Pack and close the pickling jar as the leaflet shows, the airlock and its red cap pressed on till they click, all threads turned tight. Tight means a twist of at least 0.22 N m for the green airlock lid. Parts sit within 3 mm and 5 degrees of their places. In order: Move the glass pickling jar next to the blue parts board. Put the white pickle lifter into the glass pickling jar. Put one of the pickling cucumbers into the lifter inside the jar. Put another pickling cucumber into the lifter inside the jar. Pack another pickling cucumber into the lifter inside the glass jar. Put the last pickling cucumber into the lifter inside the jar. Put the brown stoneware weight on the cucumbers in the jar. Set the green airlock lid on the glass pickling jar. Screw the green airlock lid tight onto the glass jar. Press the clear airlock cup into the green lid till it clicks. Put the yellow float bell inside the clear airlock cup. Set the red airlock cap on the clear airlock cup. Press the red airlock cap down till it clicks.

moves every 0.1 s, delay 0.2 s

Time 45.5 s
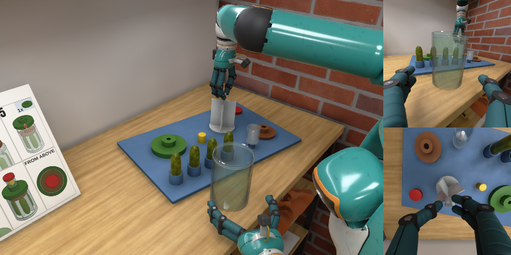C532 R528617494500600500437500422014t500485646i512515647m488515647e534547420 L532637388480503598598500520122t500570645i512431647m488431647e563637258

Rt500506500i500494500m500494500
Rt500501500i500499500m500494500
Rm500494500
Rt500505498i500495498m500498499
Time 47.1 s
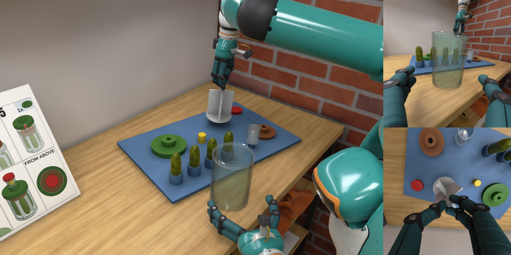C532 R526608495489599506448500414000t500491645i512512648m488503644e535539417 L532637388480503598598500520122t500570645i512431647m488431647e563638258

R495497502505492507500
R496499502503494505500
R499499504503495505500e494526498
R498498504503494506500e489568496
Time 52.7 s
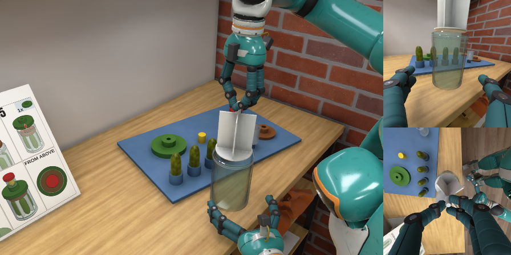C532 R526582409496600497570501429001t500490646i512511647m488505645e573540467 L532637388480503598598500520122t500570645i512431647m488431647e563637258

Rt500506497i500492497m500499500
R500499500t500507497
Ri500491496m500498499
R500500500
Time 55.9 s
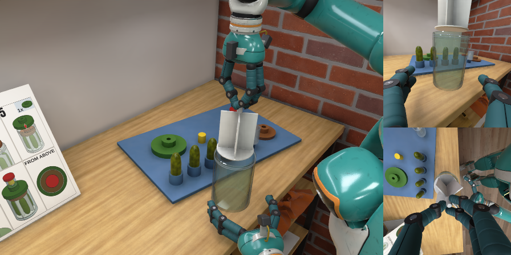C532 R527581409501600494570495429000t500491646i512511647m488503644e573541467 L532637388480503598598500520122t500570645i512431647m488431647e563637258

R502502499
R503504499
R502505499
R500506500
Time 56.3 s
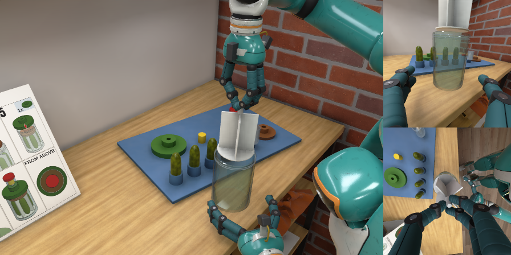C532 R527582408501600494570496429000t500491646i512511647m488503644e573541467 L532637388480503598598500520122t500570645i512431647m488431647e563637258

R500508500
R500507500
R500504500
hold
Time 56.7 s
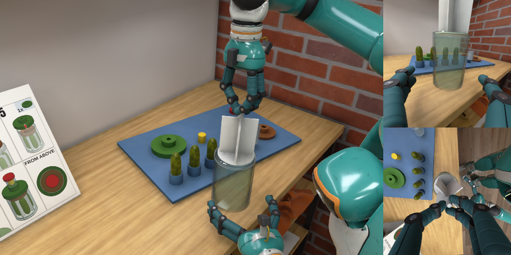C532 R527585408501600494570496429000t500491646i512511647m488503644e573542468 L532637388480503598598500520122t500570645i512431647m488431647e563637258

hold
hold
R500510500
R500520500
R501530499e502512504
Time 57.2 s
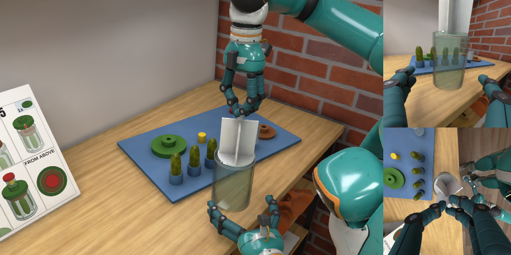C532 R527586408501600494570496429000t500491646i512511647m488503644e573543468 L532637388480503598598500520122t500570645i512431647m488431647e563637258

R501534499e502513504
R501535500499500500500t500504499m500500501
R500532500t500503499m500501501
R500526500t500504498
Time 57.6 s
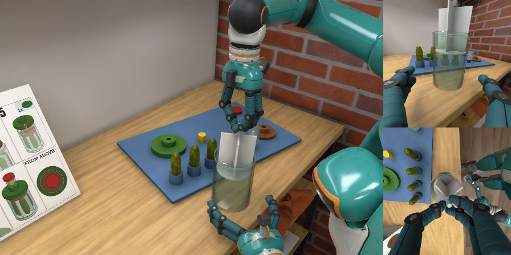C532 R527599408501600494570496429000t500491646i512511647m488503644e573549469 L532637388480503598598500520122t500570645i512431647m488431647e563637258

R500522500t500504498i500491496
R500518499i500492497m500501500
R501515499t500503499i500493497m500502500
R500509500
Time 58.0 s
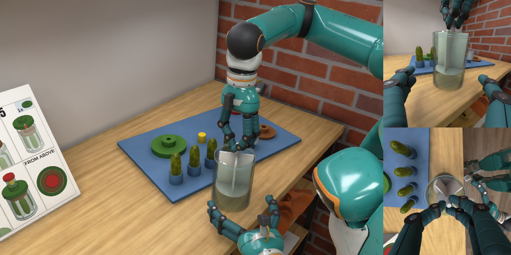C532 R527610408501600494570495429000t500491646i512511647m488504645e573555469 L532637388480503598598500520122t500570645i512431647m488431647e563637258

hold
hold
hold
R500504501
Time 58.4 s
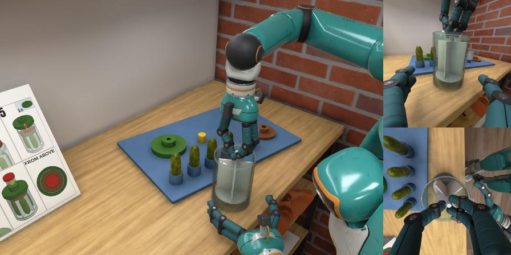C532 R527613408501600494570495429001t500490646i512511647m488506645e573556470 L532637388480503598598500520122t500570645i512431647m488431647e563637258

R499507502
R499509502
R499508501
R499506500
R500503500
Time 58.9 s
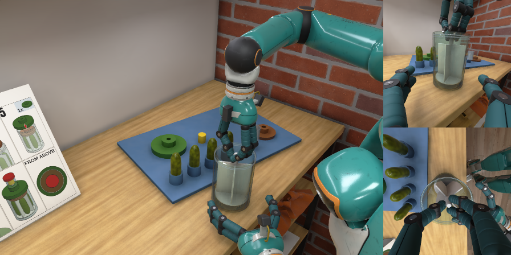C532 R527616409501600494570495429001t500490646i512511647m488506645e574558470 L532637388480503598598500520122t500570645i512431647m488431647e563637258

R500501500m500499500
Rt500505498
Ri500492497m500498500
Rt500506498i500491497
Rt500505498i500493497
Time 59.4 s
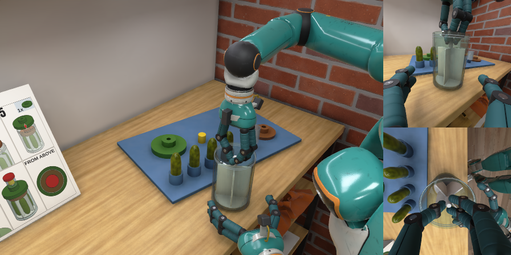C532 R527618409501600494570495429000t500490646i512511647m488505645e574558470 L532637388480503598598500520122t500570645i512431647m488431647e563637258

R500500500t500501500i500498499m500501500
Rt500499500i500501500m500502500
Rt500497500i500502500m500504500
Rt500496499i500503499m500505500
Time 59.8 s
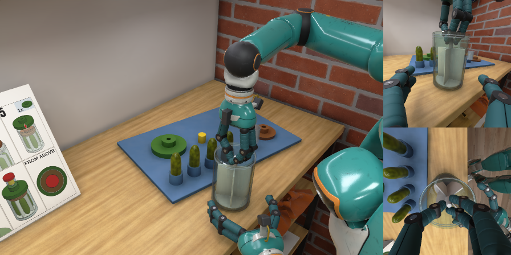C532 R527618409501600494570495429002t500490646i512512648m488505645e574558470 L532637388480503598598500520122t500570645i512431647m488431647e563637258

Rt500495499i500504499m500505500
Rt500493500i500505500m500509501
Ri500503500
Rm500506501
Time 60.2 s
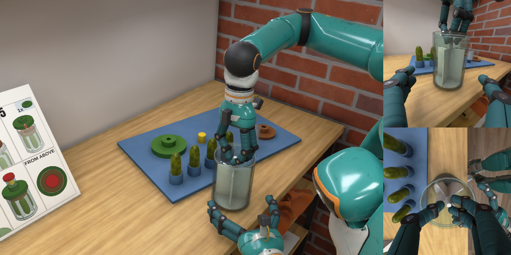C532 R527618409501600494570495429012t500484645i512516647m488511645e574558470 L532637388480503598598500520122t500570645i512431647m488431647e563637258

hold
R500498500
R500489500
R498479502
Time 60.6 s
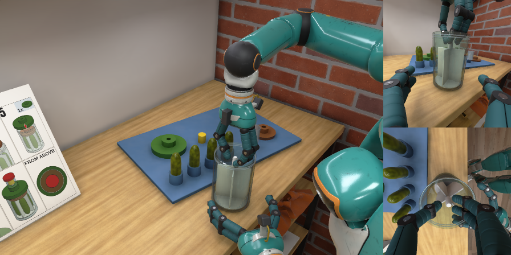C532 R527617409501600494570495429019t500481646i512518647m488517646e574558470 L532637388480503598598500520122t500570645i512431647m488431647e563637258

R489480511501506500500m500501500
R478488522502512500500
R467500532503517499500
R462509538504520499500e494500497
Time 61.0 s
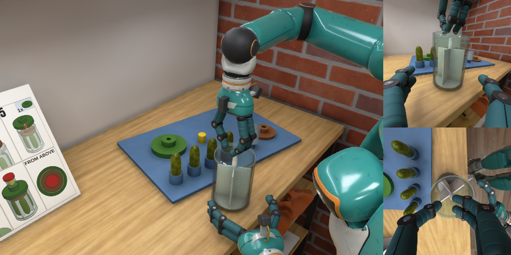C532 R522610413500600495564496423019t500481646i512518647m488517646e574555470 L532637388480503598598500520122t500570645i512431647m488431647e563637258

R464513535503520500500
R470512529503517501500
R481514519502510501500
R491515509501505501500
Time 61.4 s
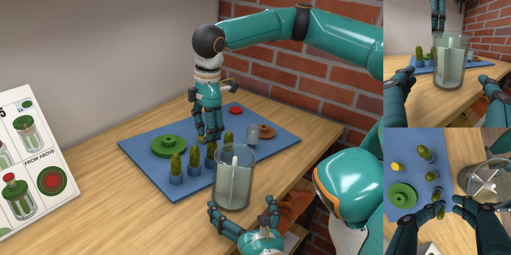C532 R508614429501600499540499408019t500481646i512517647m488518646e571556468 L532637388480503598598500520122t500570645i512431647m488431647e563638258

R497510503
hold
hold
hold
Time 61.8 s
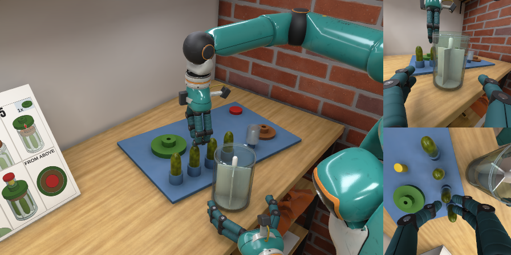C532 R506619431500600500536500407019t500481646i512517647m488518646e570558468 L532637388480503598598500520122t500570645i512431647m488431647e563638258

R500501500
hold
R500500500
hold
R500501500t500496500i500504500m500504500
R499507501t500490500i500511500m500510500
R499515501
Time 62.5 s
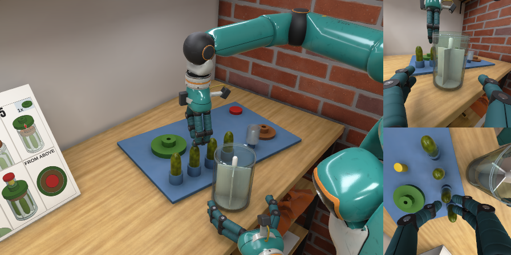C532 R506619431500600500536500407020t500481646i512518647m488518646e570558468 L532637388480503598598500520122t500570645i512431647m488431647e563638258

R499518501m500507500
R499518500
R500516500
R501514500
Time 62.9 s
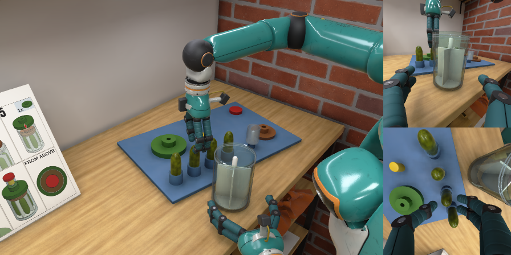C532 R505625432500600500536500407039t500472646i512528647m488527646e570562468 L532637388480503598598500520122t500570645i512431647m488431647e563638258

R500508500
R500503500
hold
hold
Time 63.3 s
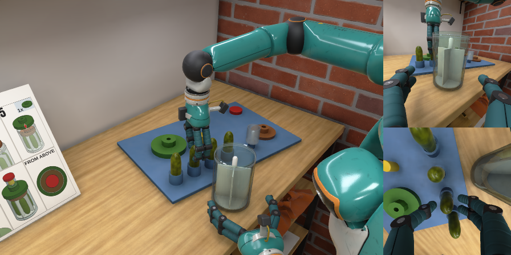C532 R505629432500600500536500407040t500471646i512528647m488528646e570564468 L532637388480503598598500520122t500570645i512431647m488431647e563638258

Rt500505500i500495500m500496500
Rt500506500i500494500m500495500
Rt500506500i500494500
Rt500506500i500494500m500495500
Rt500506500i500494500m500495500
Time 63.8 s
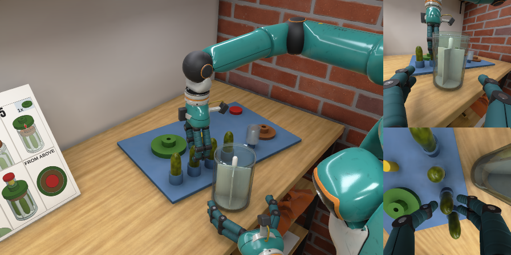C532 R505630432500600500536500407032t500476646i512524647m488525646e570564468 L532637388480503598598500520122t500570645i512431647m488431647e563638258

Rt500506500i500494500m500495500
Rt500506500i500494500m500495500
Rt500506500i500494500m500495500
Rt500502499i500498499m500499500
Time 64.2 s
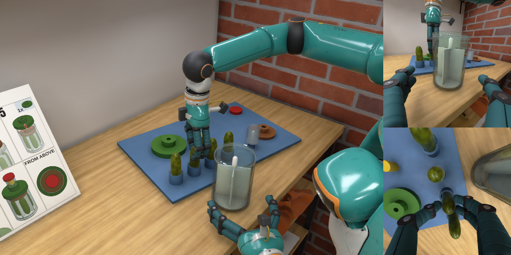C532 R505630432500600500536500407019t500482646i512518647m488519647e570564468 L532637388480503598598500520122t500570645i512431647m488431647e563638258

Rt500505498i500496498m500497499
Rt500507496i500495497m500496498
Rt500508497i500494498m500495498
hold
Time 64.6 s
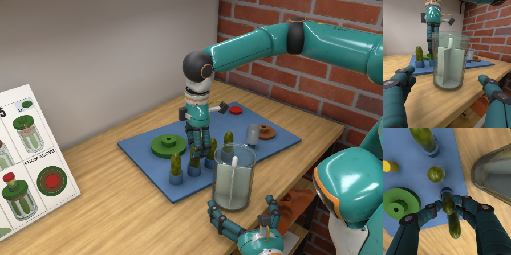C532 R505630432500600500536500407017t500484646i512517647m488518647e570564468 L532637388480503598598500520122t500570645i512431647m488431647e563638258

hold
R500489500
R500478500
R500466498
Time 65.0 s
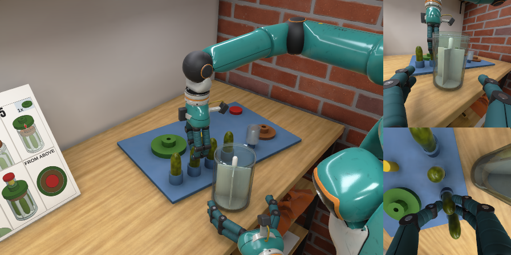C532 R505628432500600500536500407016t500484646i512517647m488518646e570563468 L532637388480503598598500520122t500570645i512431647m488431647e563638258

R502459497501499499500
R504450494501497500500e500473499
R507447491500496500500
R510447486500494500500
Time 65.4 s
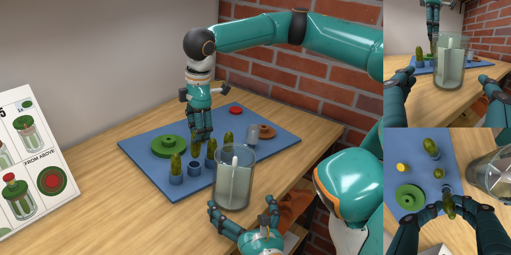C532 R506611430500600501538501407016t500484646i512517647m488518646e570555468 L532637388480503598598500520122t500570645i512431647m488431647e563638258

R514454480500491499500
R521471470500486499500
R527488462500483499500
R527498463500484500500
